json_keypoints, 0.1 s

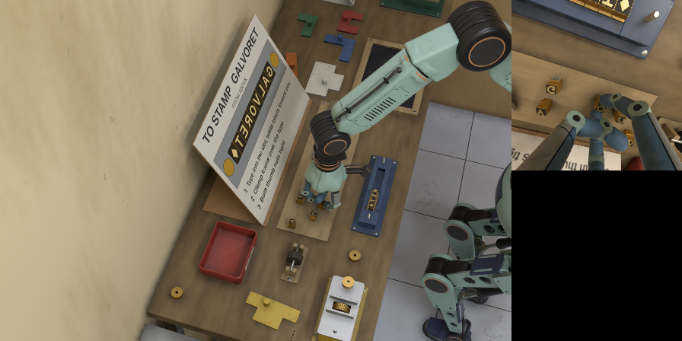R 405 319 32, -1 0 -100, 2 100 0, 21, tips 0 28 102, 13 6 147, -13 6 147. Base. Camera 90 1174 1422, 29 -50 -81, -88 -48 -2
{"arm": {"points": [406.2, 319.6, 152.5, 405.0, 298.6, 32.5, 405.8, 339.9, 32.4], "thumb": [0.0, 28.0, 102.5], "index": [12.8, 5.8, 146.6], "middle": [-12.5, 6.0, 146.6]}, "base": [0.0, 0.0, 0.000]}

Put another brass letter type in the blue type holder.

{"arm": {"points": [406.2, 319.6, 157.5, 405.2, 305.9, 37.6, 405.6, 332.6, 37.5], "thumb": [0.0, 28.2, 102.1], "index": [5.2, 5.6, 143.7], "middle": [-3.3, 4.7, 142.7]}}
